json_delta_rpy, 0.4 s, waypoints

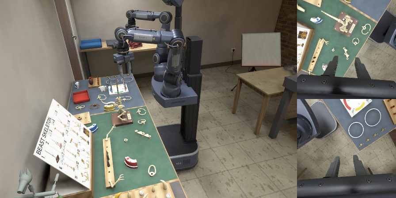R 281 -368 393, 0 0 -100, 89 -46 0, 34. L 399 371 392, 0 1 -100, -89 -45 -1, 42. Base. Camera 420 1459 849, -12 -85 -51, -99 16 -5

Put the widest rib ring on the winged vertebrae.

{"right": {"position": {"x": -0.8, "y": -0.2, "z": 0.2}, "rotation": {"roll": 0.0, "pitch": -0.1, "yaw": 0.0}}, "left": {"position": {"x": -0.7, "y": -0.2, "z": 0.3}, "rotation": {"roll": 0.1, "pitch": 0.0, "yaw": 0.0}}, "base": {"forward": 7.8, "left": 1.8, "turn_left": 4.5}}
